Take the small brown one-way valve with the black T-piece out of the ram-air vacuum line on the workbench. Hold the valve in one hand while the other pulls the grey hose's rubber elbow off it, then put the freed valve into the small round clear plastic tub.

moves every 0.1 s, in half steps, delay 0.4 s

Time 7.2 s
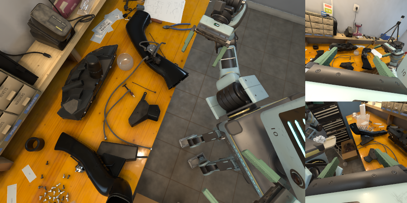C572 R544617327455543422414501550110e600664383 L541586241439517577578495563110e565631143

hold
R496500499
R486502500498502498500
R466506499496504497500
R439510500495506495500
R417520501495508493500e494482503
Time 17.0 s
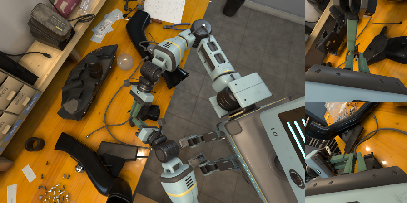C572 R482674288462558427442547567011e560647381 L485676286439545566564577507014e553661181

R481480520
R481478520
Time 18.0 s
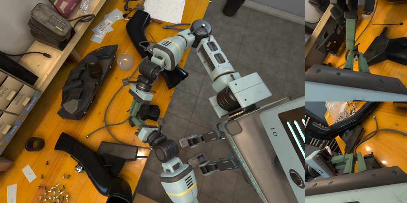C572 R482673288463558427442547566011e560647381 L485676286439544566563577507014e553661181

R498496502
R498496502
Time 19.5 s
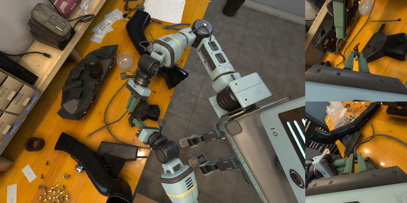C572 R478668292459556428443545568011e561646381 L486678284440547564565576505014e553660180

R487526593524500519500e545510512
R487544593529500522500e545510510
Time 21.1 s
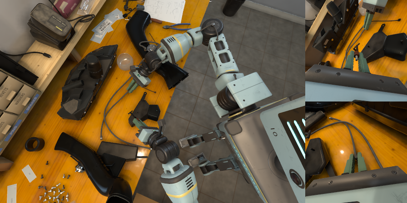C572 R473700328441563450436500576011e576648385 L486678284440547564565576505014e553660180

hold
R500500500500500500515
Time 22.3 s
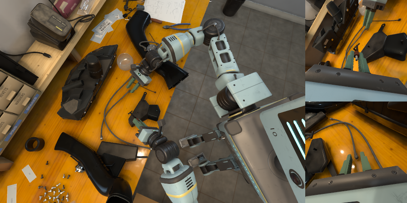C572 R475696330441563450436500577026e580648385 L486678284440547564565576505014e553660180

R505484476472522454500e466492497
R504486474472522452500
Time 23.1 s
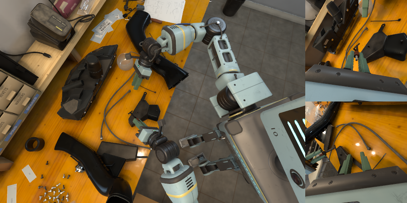C572 R482683326464571440473554580026e575646384 L486678284440547564565576505014e553660180

R504484472472520454500
R504484472472520454500
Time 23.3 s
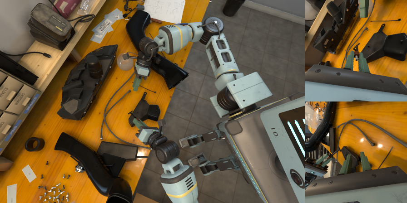C572 R483682323471570435490566575026e572645384 L486678284440547564565576505014e553660180

R504482474472522454500e480506495
R502482474472522454500
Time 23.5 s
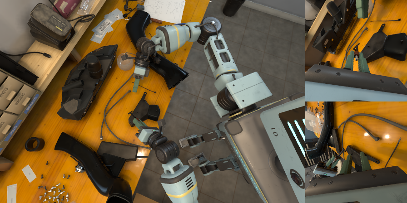C572 R483680320478567429508573567026e569645383 L486678284440547564565576505014e553660180

R502480474472520456500
R500486468472520456500
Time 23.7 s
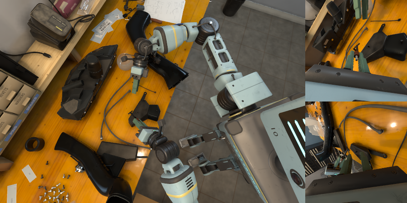C572 R483678317484563424526577558026e567645383 L486678284440547564565576505014e553660180

R498498455473520458500
R496512439479516465500
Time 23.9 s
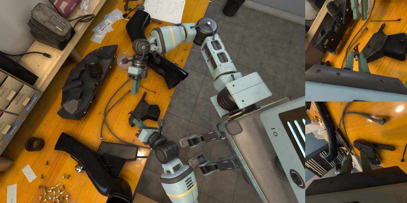C572 R484676314487557419544577547026e565646382 L486678284440547564565576505014e553660180

R493530430489510480500
R491540430
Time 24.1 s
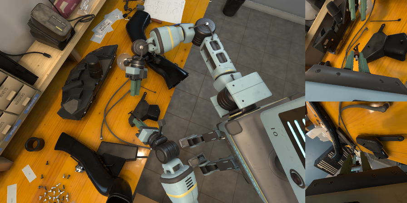C572 R484674311490550414559572535026e564646382 L486678284440547564565576505014e553660180

R492536438
R495528451500500500500
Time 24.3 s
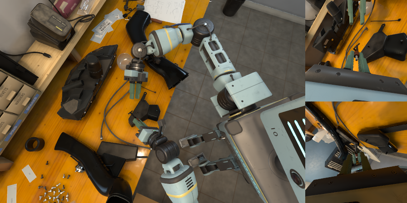C572 R483676304491544411571566525026e561646381 L486678284440547564565576505014e553660180

R497520463
R498514471
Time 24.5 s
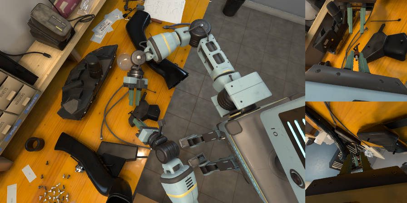C572 R482680297491543410573564523026e557646380 L486678284440547564565576505014e553660180

hold
R499502496
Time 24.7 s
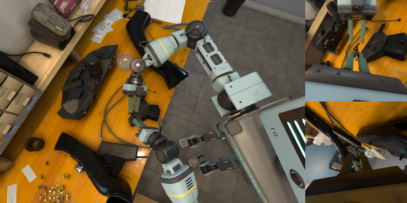C572 R482683291491543410573564523026e554647378 L486678284440547564565576505014e553660180

hold
hold
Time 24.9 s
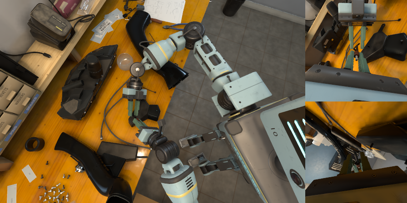C572 R482685288491543410573564523026e552647378 L486678284440547564565576505014e553660180

R500500500500500500474
hold
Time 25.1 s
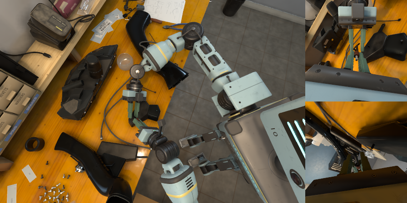C572 R481685287491543410573564523026e552647377 L486678284440547564565576505014e553660180

hold
hold
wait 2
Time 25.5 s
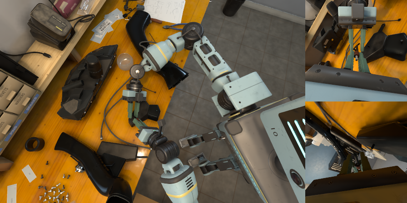C572 R481685287491543410573564523017e552647377 L486678284440547564565576505014e553660180

hold
hold
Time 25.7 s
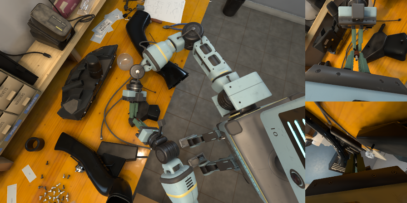C572 R481685287491543410574564523006e552647377 L486678284439547564565576505014e553661180

L500500500500502498531
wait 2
L502500500500500500500
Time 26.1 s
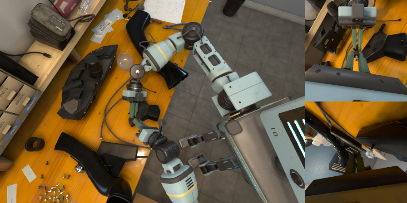C572 R481685287491543410574563523006e552647377 L486678284440547564565576505014e553661180

hold
hold
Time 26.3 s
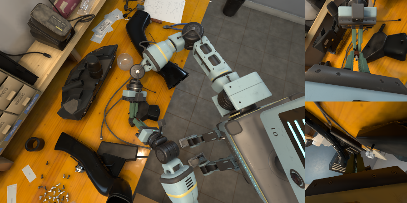C572 R481685287490543410574563522006e552647377 L486678284440547565565576505014e553660180

hold
hold
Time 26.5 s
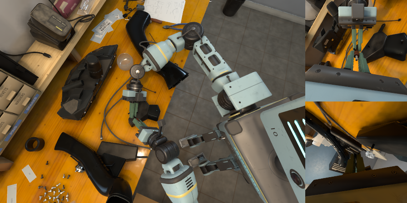C572 R481685287490543410574564523006e552647377 L486678284440547564565576505020e553660180

R497498506 L503498496
R488490516 L512490487
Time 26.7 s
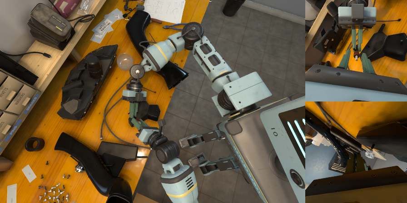C572 R482685287491543410573564523006e552647377 L486678284440547565565576505045e553661180

R477484533504500503500 L524482475
R472480559517500506500 L535472462
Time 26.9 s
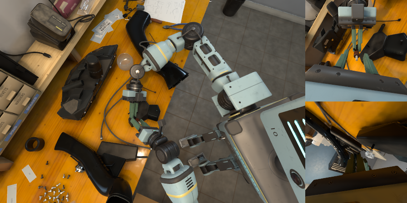C572 R481685287491543410573564523006e552647377 L486678284440547565565576505045e553660180

R473478577531500510500 L540464455
R480478590544500514500 L545454454
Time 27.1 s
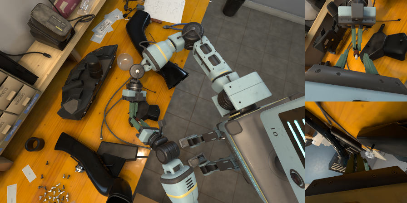C572 R480684289491543410573564523006e552647377 L487677283440547565565576505045e553660178

R485484593550500517500 L542450455
R487482595552500517500 L540446459
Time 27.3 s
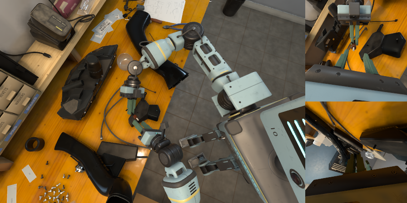C572 R477682294490547413572564526006e552647378 L490675279440547565565576505045e554660173

R487482597554500518500 L535444462
R484480599554500519500 L533440464
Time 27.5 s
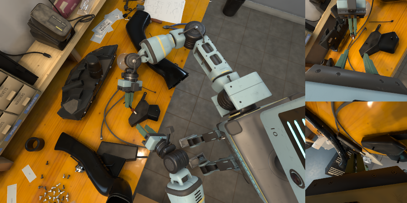C572 R475680304487560421569563537006e554646378 L495670274440547565565576505045e555658167

R485480597554500519500e503502505 L531448468
R487478597554500518500e502504500 L524460475e507468477
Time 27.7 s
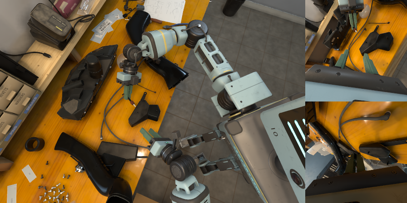C572 R474678314483573433564559548006e555645379 L500664269440547565565576505045e556656162

R487478597554498518500 L514474484
R485478595552498517500 L505486493
